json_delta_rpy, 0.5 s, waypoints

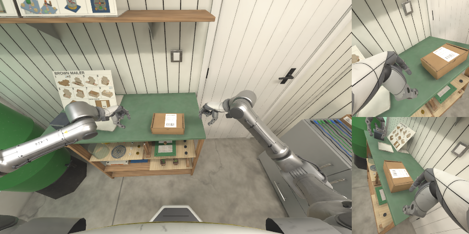R 578 -165 174, -6 18 -98, 72 69 9, 27, tips 14 21 134, 17 81 135, 7 47 80, -11 44 71. L 564 277 176, 3 -27 -96, -98 19 -9, 28, tips 14 -20 134, 16 -82 135, 7 -47 80, -11 -44 71. Base. Head 0 48. Camera 134 1 695, 67 0 -74, 0 -100 0

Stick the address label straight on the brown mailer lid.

{"done": true}
